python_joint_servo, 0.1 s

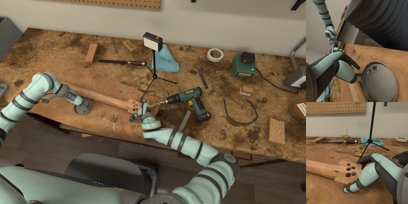R joints 36 45 -66 119 16 -61 139, 423 -40 27, 17 69 -71, 97 -23 1, 67, tips 13 -2 105, 18 78 106, 4 78 106. L joints 20 51 -19 109 118 -97 -47, 382 223 49, 20 -8 -98, 29 96 -1, 7, tips 13 -25 104, 13 -53 105, 5 -37 63. Torso joints 335. Base. Camera 119 -211 750, 44 12 -89, 20 -98 -4
right.servo_j([0.635, 0.790, -1.159, 2.070, 0.280, -1.070, 2.428])
right.gripper.move(0.067)
right.move_thumb(0.013, -0.002, 0.105)
right.move_index(0.018, 0.078, 0.106)
right.move_middle(0.004, 0.078, 0.106)
left.servo_j([0.350, 0.888, -0.329, 1.903, 2.060, -1.693, -0.824])
left.gripper.move(0.007)
left.move_thumb(0.013, -0.025, 0.104)
left.move_index(0.013, -0.053, 0.105)
left.move_middle(0.005, -0.037, 0.063)
torso.move(0.335)
base.move(0.000, 0.000, 0.000)

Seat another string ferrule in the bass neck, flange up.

right.servo_j([0.639, 0.792, -1.161, 2.068, 0.287, -1.064, 2.425])
right.gripper.move(0.052)
right.move_thumb(0.013, 0.024, 0.105)
right.move_index(0.017, 0.060, 0.106)
right.move_middle(0.003, 0.068, 0.106)
left.servo_j([0.351, 0.896, -0.332, 1.895, 2.078, -1.709, -0.846])
left.move_index(0.012, -0.054, 0.105)
left.move_middle(0.005, -0.037, 0.062)
